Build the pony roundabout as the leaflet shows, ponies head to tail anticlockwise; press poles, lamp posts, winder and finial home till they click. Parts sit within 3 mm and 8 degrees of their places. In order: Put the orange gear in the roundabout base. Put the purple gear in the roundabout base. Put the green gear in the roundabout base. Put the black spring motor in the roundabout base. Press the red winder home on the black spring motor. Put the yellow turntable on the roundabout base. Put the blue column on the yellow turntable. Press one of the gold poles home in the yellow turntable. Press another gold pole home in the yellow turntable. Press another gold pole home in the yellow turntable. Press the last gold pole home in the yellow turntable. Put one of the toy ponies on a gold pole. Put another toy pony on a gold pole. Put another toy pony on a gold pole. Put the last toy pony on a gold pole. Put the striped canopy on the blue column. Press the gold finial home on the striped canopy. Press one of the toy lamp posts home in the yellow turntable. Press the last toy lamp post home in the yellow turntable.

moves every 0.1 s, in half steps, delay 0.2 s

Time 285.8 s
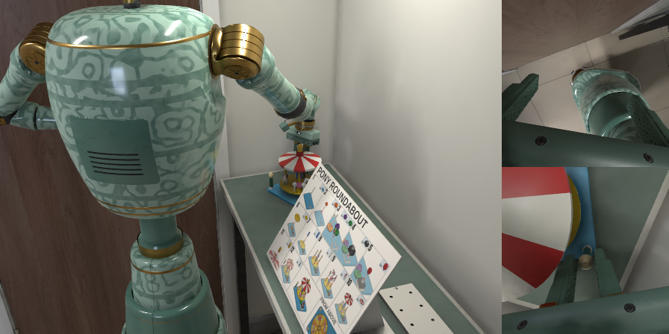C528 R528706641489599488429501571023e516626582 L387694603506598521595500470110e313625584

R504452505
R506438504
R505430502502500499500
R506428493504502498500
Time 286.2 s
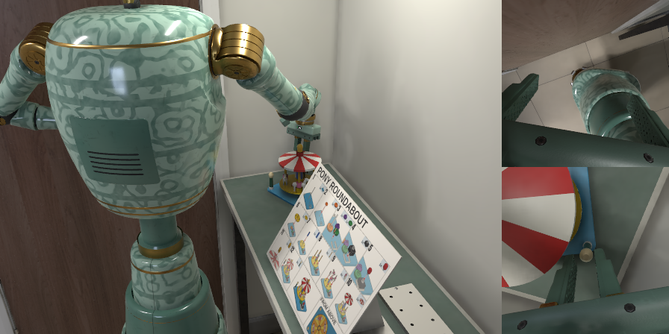C528 R528699642489599488429501571023e518627580 L387694603506598521595500470110e313625584

R507428480503504497511
R501430465502506499500
R494432453500504500515e537510453
R484436446498500501500e554492452
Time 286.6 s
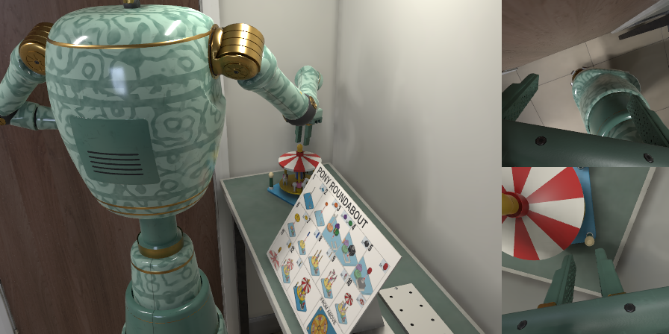C528 R530684640491599491430500572034e523629574 L387694603506598521595500470110e313625584

R474436448495496504510e572464460
R471428460495496504500e577438477
R472424473495496504500
R477442486
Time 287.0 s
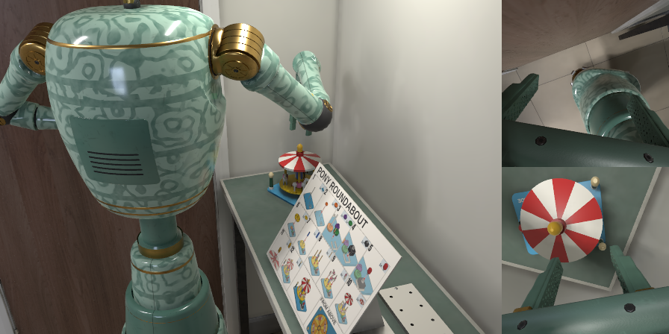C528 R526669630490599491431500572059e534628564 L387694603506598521595500470110e313625584

R485464495
R493482499497500503500
hold
hold
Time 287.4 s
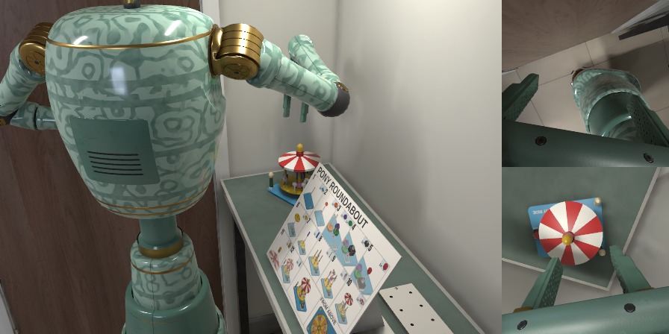C528 R522656626489599489429500571059e543618563 L387694603506598521595500470110e313625584

hold
hold
hold
hold
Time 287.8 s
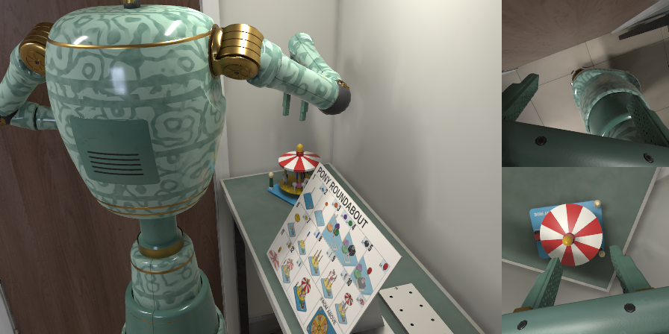C528 R522656626488599488429500571059e544617564 L387694603506598521595500470110e313625584

hold
hold
hold
hold
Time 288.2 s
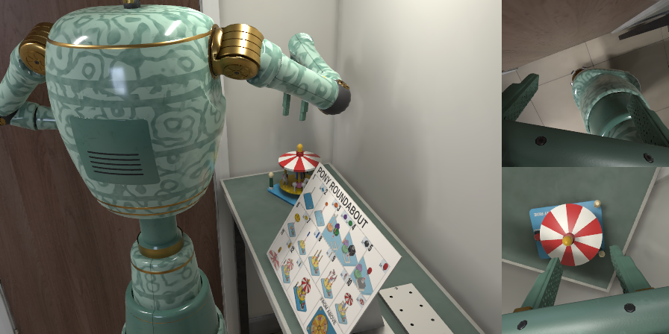C528 R522656626488599488429500571059e544617564 L387694603506598521595500470110e313625584

hold
hold
hold
hold
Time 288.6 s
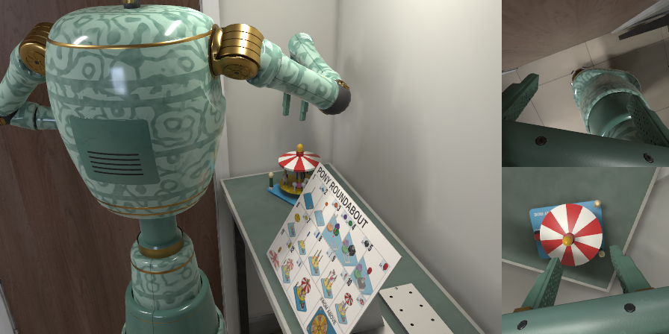C528 R522656626488599488429500571059e544617564 L387694603506598521595500470110e313625584

done
